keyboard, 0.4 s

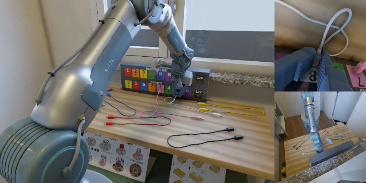R 185 417 912, 2 91 41, -92 -15 36, 10. Base. Camera 460, -1 40 91, 100 3 0

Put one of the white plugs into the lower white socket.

> d2 f1 w6 x10
